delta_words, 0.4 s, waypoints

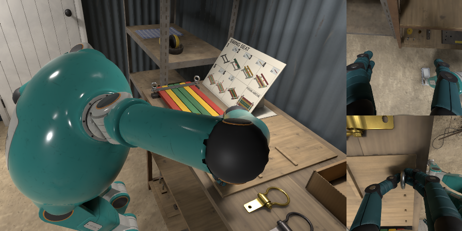R 183 586 524, 1 100 0, -92 1 -40, 3, tips 0 -12 145, 12 7 146, -12 8 147. L -278 858 1069, 47 86 19, 38 0 -92, 126, tips 0 75 145, 12 -74 147, -12 -74 147. Base. Camera 1441, 2 55 83, 100 -3 0

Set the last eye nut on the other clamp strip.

R up 16 close 3t500511495i500490495m500487494 L right 0
